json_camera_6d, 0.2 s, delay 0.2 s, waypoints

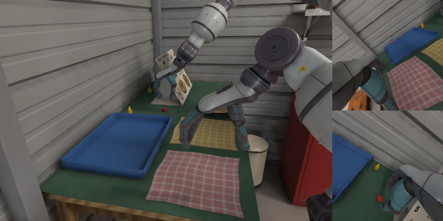R -4 -83 1176, 3 92 38, -94 -10 32, 44, tips 22 26 153, 30 90 155, 6 90 154. L 125 78 566, 3 93 38, 97 6 -22, 119, tips 22 14 152, 30 -130 154, 6 -130 154. Base. Camera 1290, -3 -92 -38
{"right": {"position": [-0.004, -0.083, 1.176], "rotation": [-0.331, 0.372, -0.867, -0.943, -0.097, 0.318], "gripper": 0.044, "thumb": [0.022, 0.026, 0.153], "index": [0.030, 0.090, 0.155], "middle": [0.006, 0.090, 0.154]}, "left": {"position": [0.125, 0.078, 0.566], "rotation": [0.229, -0.372, 0.899, 0.973, 0.061, -0.223], "gripper": 0.119, "thumb": [0.022, 0.014, 0.152], "index": [0.030, -0.130, 0.154], "middle": [0.006, -0.130, 0.154]}, "base": [0.000, 0.000, 0.000]}

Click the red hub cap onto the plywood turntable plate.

{"right": {"position": [-0.014, -0.077, 1.182], "rotation": [-0.331, 0.373, -0.867, -0.943, -0.107, 0.314], "gripper": 0.044, "thumb": [0.022, 0.026, 0.153], "index": [0.030, 0.090, 0.155], "middle": [0.006, 0.090, 0.154]}, "left": {"position": [0.126, 0.078, 0.566], "rotation": [0.230, -0.373, 0.899, 0.973, 0.061, -0.223], "gripper": 0.119, "thumb": [0.022, 0.014, 0.152], "index": [0.030, -0.130, 0.154], "middle": [0.006, -0.130, 0.154]}, "base": [0.000, 0.000, 0.000]}
